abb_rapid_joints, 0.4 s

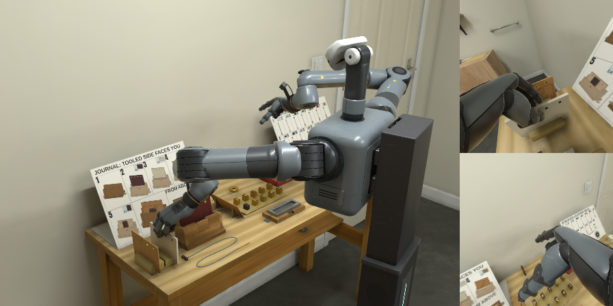R joints -15 102 30 138 -128 69 -43, 501 -266 402, 67 35 -65, 48 -88 3, 71, tips 17 -13 122, 29 105 124, 6 43 75, -13 40 67. L joints 76 55 -96 96 -136 83 -27, 583 235 118, 37 -2 -93, -23 -97 -7, 15, tips 17 -31 124, 25 -63 125, 6 -63 125, -13 -40 67. Torso joints 718. Base. Camera -459 1385 1058, 51 -76 -39, -83 -56 1
T_ROB_R: MoveAbsJ [-15.5,102.0,30.0,137.6,-127.7,68.8,-42.8], vmax, fine, tool0;
T_ROB_R: g_MoveTo 70.7;
T_ROB_R: Set_thumb [16.8,-13.0,121.8];
T_ROB_R: Set_index [29.0,104.9,123.5];
T_ROB_R: Set_middle [5.6,43.5,75.0];
T_ROB_R: Set_ring [-13.1,40.4,66.9];
T_ROB_L: MoveAbsJ [76.1,55.2,-96.0,95.6,-135.7,82.7,-27.0], vmax, fine, tool0;
T_ROB_L: g_MoveTo 15.4;
T_ROB_L: Set_thumb [16.5,-31.0,123.6];
T_ROB_L: Set_index [24.9,-62.8,124.7];
T_ROB_L: Set_middle [5.6,-62.9,124.6];
T_ROB_L: Set_ring [-13.1,-40.4,66.7];
Set_torso [718.2];
Set_base [0.0,0.0,0.0];

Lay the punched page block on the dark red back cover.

T_ROB_R: MoveAbsJ [-15.5,101.9,30.1,137.6,-127.8,68.9,-42.8], vmax, fine, tool0;
T_ROB_R: g_MoveTo 70.8;
T_ROB_R: Set_thumb [16.8,-12.7,121.9];
T_ROB_R: Set_index [29.1,105.0,123.5];
T_ROB_R: Set_middle [5.6,43.7,75.7];
T_ROB_R: Set_ring [-13.0,40.4,66.7];
T_ROB_L: MoveAbsJ [76.2,55.3,-96.0,95.7,-135.7,82.7,-27.0], vmax, fine, tool0;
T_ROB_L: g_MoveTo 6.9;
T_ROB_L: Set_thumb [16.5,-36.0,123.6];
T_ROB_L: Set_index [24.9,-57.8,124.7];
T_ROB_L: Set_middle [5.6,-57.9,124.6];
T_ROB_L: Set_ring [-13.1,-40.4,66.8];
Set_base [0.1,0.0,0.0];
